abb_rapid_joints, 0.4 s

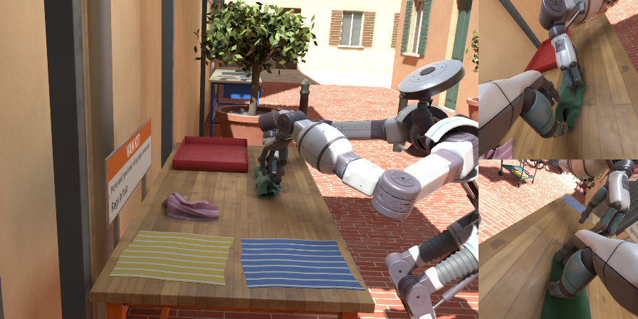R joints 112 39 -68 97 103 -73 -39, 737 -33 871, 0 3 -100, -5 100 3, 54, tips 21 21 153, 30 96 155, 5 95 155. L joints 114 50 -63 105 91 -70 -8, 757 134 943, 3 -2 -100, -51 86 -3, 54, tips 21 -21 153, 30 -95 155, 5 -95 155. Torso joints 272. Base. Camera 881 1900 1459, 0 -97 -26, -100 -2 4
T_ROB_R: MoveAbsJ [112.0,38.5,-68.2,96.6,103.5,-73.0,-39.0], vmax, fine, tool0;
T_ROB_R: g_MoveTo 54.4;
T_ROB_R: Set_thumb [20.8,20.7,153.0];
T_ROB_R: Set_index [29.8,95.6,154.6];
T_ROB_R: Set_middle [5.5,95.3,154.5];
T_ROB_L: MoveAbsJ [113.6,50.2,-62.7,105.0,90.7,-70.1,-7.6], vmax, fine, tool0;
T_ROB_L: g_MoveTo 53.8;
T_ROB_L: Set_thumb [20.8,-20.9,153.5];
T_ROB_L: Set_index [30.0,-95.0,154.8];
T_ROB_L: Set_middle [5.5,-95.2,154.8];
Set_torso [271.6];
Set_base [0.0,0.0,0.0];

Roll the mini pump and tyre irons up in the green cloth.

T_ROB_R: MoveAbsJ [111.8,38.4,-68.2,96.5,103.3,-72.8,-39.0], vmax, fine, tool0;
T_ROB_R: g_MoveTo 38.7;
T_ROB_R: Set_thumb [21.9,32.8,152.0];
T_ROB_R: Set_index [29.8,87.5,153.6];
T_ROB_R: Set_middle [6.0,90.6,153.5];
T_ROB_L: g_MoveTo 54.2;
T_ROB_L: Set_thumb [21.0,-21.4,153.5];
T_ROB_L: Set_index [30.0,-94.8,154.8];
T_ROB_L: Set_middle [5.5,-95.3,154.8];
Set_base [0.1,0.0,0.0];
